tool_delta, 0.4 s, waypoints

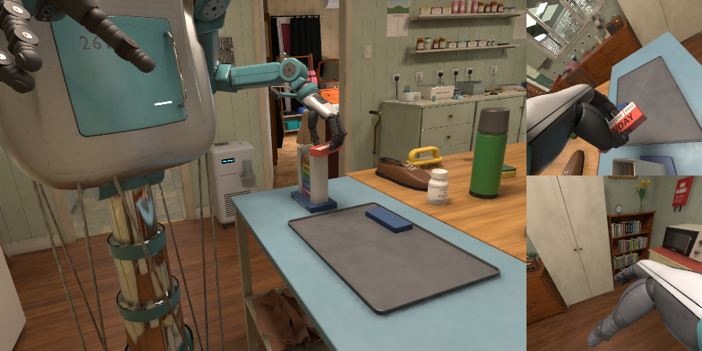R -140 -15 292, 65 71 -26, -38 0 -93, 96, tips 15 -12 123, 21 106 124, 4 106 125. L 154 206 887, 2 100 -2, -73 3 69, 31, tips 15 -24 124, 21 -70 125, 4 -71 125. Base. Camera 416, -2 30 95, 100 7 0

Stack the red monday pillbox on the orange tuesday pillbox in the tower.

R500500500 L469544498499498434485t501486497i500510498m500505499 B500500500
